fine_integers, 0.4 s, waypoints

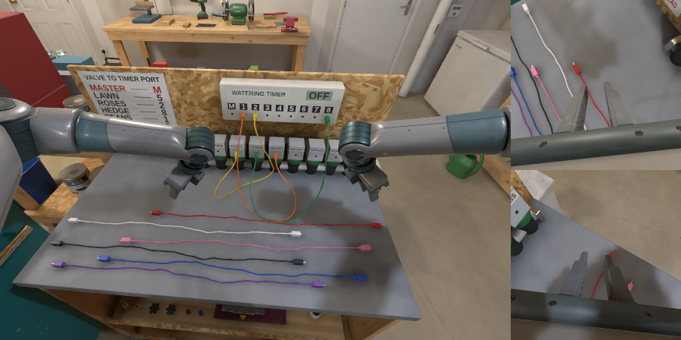R 615 -308 133, 19 -46 -87, -93 -37 0, 30. L 598 284 114, 18 46 -87, 93 -37 0, 30. Base. Head 4 44. Camera 139 6 671, 71 5 -70, 7 -100 0
61522,-30815,13345,23058,-15660,6182,2956,59818,28389,11447,-23048,-15660,-6113,3042,0,0,0,695,7692

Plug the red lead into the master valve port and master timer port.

58318,-35276,6045,19277,-19283,5155,2956,58089,36988,5977,-19410,-19147,-5143,3042,16,0,1,684,7688
